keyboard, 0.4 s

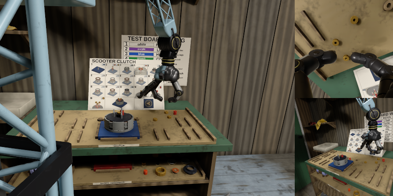R 100 306 1017, 0 100 0, -91 0 41, 26, tips 0 -26 158, 30 124 157, 0 23 160, -30 125 157. Camera 405, 1 28 96, 100 -4 0

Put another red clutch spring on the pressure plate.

> d47 f11 w39
